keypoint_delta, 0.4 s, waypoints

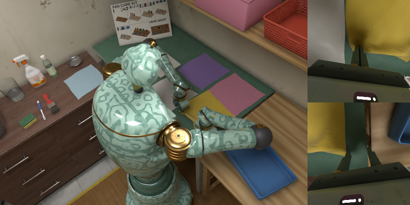R 107 1212 669, 0 100 0, 66 0 -75, 49. L -7 1218 866, 0 100 -1, 47 -1 -88, 2. Base. Camera 1237, -11 79 61, 99 14 0

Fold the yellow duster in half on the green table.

R482495528512500508486500491 L500500500498501504502501497 B500500500
